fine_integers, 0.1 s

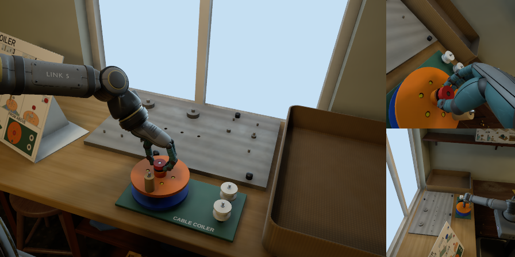R 471 -62 105, 0 0 -100, -2 -100 0, 22, tips 13 22 104, 20 57 105, 5 57 105. Base. Camera -70 -318 613, 78 26 -56, 34 -94 4
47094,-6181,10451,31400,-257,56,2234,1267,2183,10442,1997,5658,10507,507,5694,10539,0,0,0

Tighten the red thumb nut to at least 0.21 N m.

46996,-6271,10320,31428,-257,-68,2340,1467,2083,10442,1991,5739,10488,507,5794,10539,6,-1,1
